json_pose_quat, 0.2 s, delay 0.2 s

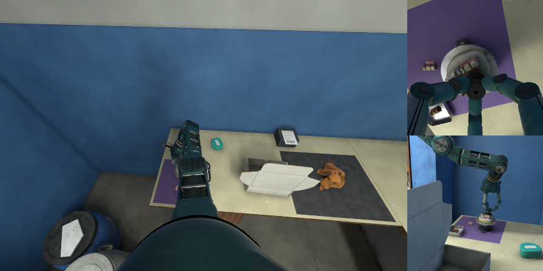R 565 68 964, 0 0 -100, 54 -84 0, 19, tips 0 -17 152, 16 9 152, -15 9 152. Base. Camera 107 -7 1735, 64 -6 -77, -9 -100 0
{"arm": {"position": [0.565, 0.068, 0.964], "rotation": [0.002, -0.959, -0.282, -0.001], "gripper": 0.019, "thumb": [0.000, -0.017, 0.152], "index": [0.016, 0.009, 0.152], "middle": [-0.015, 0.009, 0.152]}, "base": [0.000, 0.000, 0.000]}

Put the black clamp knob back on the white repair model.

{"arm": {"position": [0.566, 0.069, 0.959], "gripper": 0.004, "thumb": [0.000, -0.006, 0.147], "index": [0.001, 0.001, 0.144], "middle": [0.000, 0.000, 0.144]}}
